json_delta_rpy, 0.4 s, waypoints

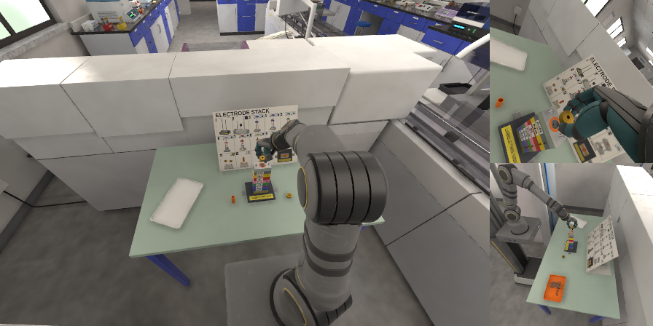R 502 10 237, 0 1 -100, 91 42 0, 17, tips 12 24 104, 20 54 105, 6 53 105. Base. Head -8 48. Camera 17 148 763, 66 -9 -74, -14 -99 0

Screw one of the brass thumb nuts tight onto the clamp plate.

{"arm": {"position": {"x": 2.2, "y": -26.7, "z": -7.8}, "rotation": {"roll": -0.2, "pitch": 0.1, "yaw": 0.0}, "grip": 0.02, "thumb": {"thumb_x": 2.2, "thumb_y": 12.7, "thumb_z": -3.4}, "index": {"index_x": -1.3, "index_y": -7.3, "index_z": -2.0}, "middle": {"middle_x": -0.3, "middle_y": -5.2, "middle_z": -2.3}}, "base": {"forward": -0.2, "left": 0.1, "turn_left": 0.0}}
